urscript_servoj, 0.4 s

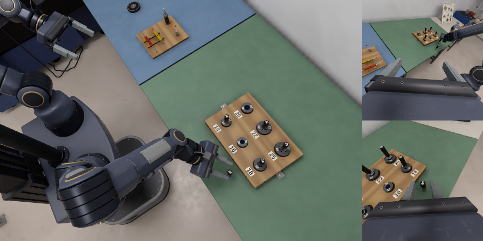R joints 26 24 16 120 68 -52 127, 480 -419 86, 47 -61 -64, -79 -61 0, 38. L joints -12 -33 -12 129 30 51 123, 307 154 311, 53 -69 -49, -70 -68 22, 110. Torso joints 496. Base. Camera 364 -525 925, 10 38 -92, 83 -53 -13
servoj([0.4461, 0.4268, 0.2863, 2.0891, 1.1842, -0.9125, 2.2123]) # right
rq_move(166) # right
servoj([-0.2041, -0.5792, -0.2047, 2.2567, 0.5156, 0.8943, 2.1454]) # left
rq_move(0) # left
set_torso([0.496])
set_base([0.000, 0.000, 0.0000])

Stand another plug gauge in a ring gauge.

servoj([0.4706, 0.5288, 0.2573, 2.0518, 1.0836, -0.9185, 2.2938]) # right
set_base([0.000, 0.000, -0.0001])
